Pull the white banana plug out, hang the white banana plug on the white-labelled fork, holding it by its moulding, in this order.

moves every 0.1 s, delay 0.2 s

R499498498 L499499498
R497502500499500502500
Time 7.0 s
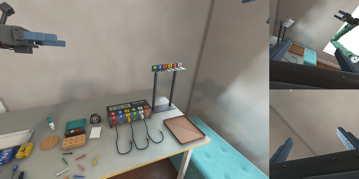C528 R591495366483511598410457489110e677587305 L438517366595513527530475408110e352621304

R494507503498501504495
R490515508495502507500
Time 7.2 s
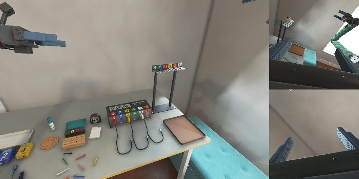C528 R590496366483512598411455490110e677587305 L438517366595513527530475408110e352621304

R485521511493503510491
R482526514492503513500
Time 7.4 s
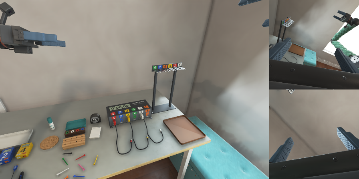C528 R588500369484515597414449493101e677587305 L438517366595513527530475408110e352621304

R481530516491503515496
R480532517490503515500
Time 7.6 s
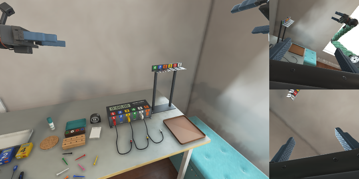C528 R585505372484518597418443497101e677586304 L438517366595513527530475408110e352621304

R479533517490504515496
R479532516490504515500
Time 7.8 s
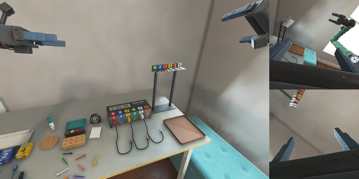C528 R581512376484524596425434504097e677586304 L438517366595513527530475408110e352621304

R479532516489504515495
R479532516490505515500e504479497
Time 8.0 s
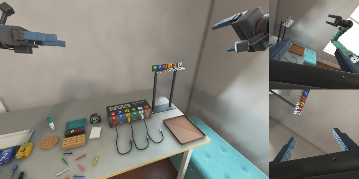C528 R576520380484529594434426512093e678584304 L438517366595513527530475408110e352621304

R479533516490506515496e505475497
R481529513491505514500e501478501
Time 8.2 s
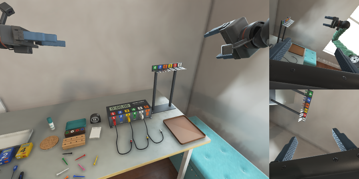C528 R572527384484534593444420520088e679579303 L438517366595513527530475408110e352621304

R484526512491505512500e494497514
R485526511491505512496
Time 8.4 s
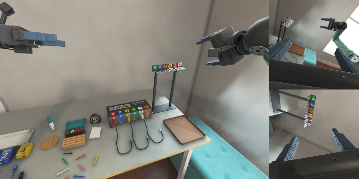C528 R568534387484539591453416528084e680574303 L438517366595513527530475408110e352621304

R483528512491506512500
R481532514491507513496
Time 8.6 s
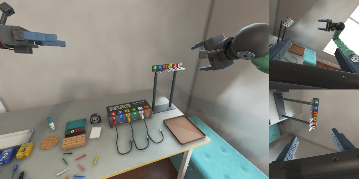C528 R564542391484545588465414538080e677577308 L439517366595513527530475408110e352621304

R480531514491508513500
R480531513490509513496
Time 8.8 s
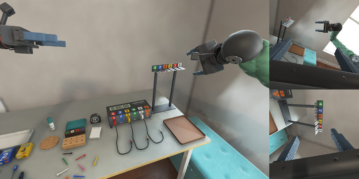C528 R561547394484548586473414543076e672585315 L439517366595513527530475408110e352621304

R480530512490509513500 L499498497
R481532512490509513496
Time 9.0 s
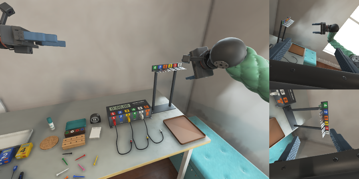C528 R556554397485553583485415551072e666592322 L438517366595513527530475408110e352621304

R482532511490510512500e471535522
R481532511490510512496
